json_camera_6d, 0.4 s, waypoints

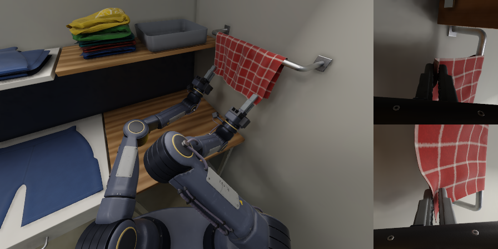R 260 -100 516, 59 -77 -24, -63 -25 -73, 7. L 138 -279 678, 57 -79 -21, -63 -26 -73, 7. Base. Head 0 47. Camera 1383, 0 -68 -73
{"right": {"position": [0.260, -0.100, 0.516], "rotation": [-0.509, -0.583, 0.634, -0.631, -0.249, -0.735], "gripper": 0.007}, "left": {"position": [0.138, -0.279, 0.678], "rotation": [-0.525, -0.550, 0.649, -0.634, -0.256, -0.730], "gripper": 0.007}, "base": [0.000, 0.000, 0.000], "head": [0.002, 0.821]}

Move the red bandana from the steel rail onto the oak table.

{"right": {"position": [0.260, -0.100, 0.516], "rotation": [-0.509, -0.583, 0.633, -0.631, -0.249, -0.735], "gripper": 0.002}, "left": {"position": [0.137, -0.278, 0.678], "rotation": [-0.525, -0.555, 0.645, -0.634, -0.250, -0.732], "gripper": 0.002}, "base": [0.000, 0.000, 0.000], "head": [0.002, 0.821]}
